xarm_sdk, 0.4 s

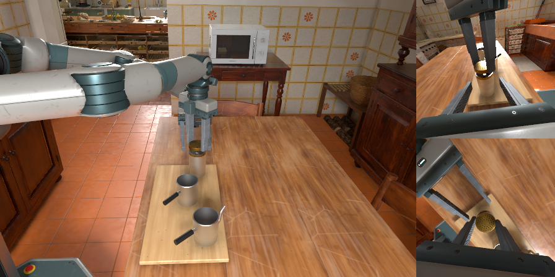R 692 127 133, 0 0 -100, 69 -72 0, 56. L 689 174 94, 4 -91 -41, -100 -4 0, 80. Base. Camera 683 -717 614, 5 88 -48, 100 -4 2
right.set_servo_cartesian([691.9, 127.2, 132.5, 180.0, 0.4, 44.0])
right.set_gripper_position(373)
left.set_servo_cartesian([689.2, 174.3, 94.2, 179.8, -66.0, -87.4])
left.set_gripper_position(534)
base.move(0.0, 0.0, 0.0)

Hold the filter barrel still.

right.set_servo_cartesian([692.0, 127.1, 118.2, 180.0, 0.3, 44.0])
right.set_gripper_position(309)
left.set_servo_cartesian([691.9, 131.5, 70.1, 179.9, -66.0, -87.5])
base.move(0.1, 0.1, 0.0)
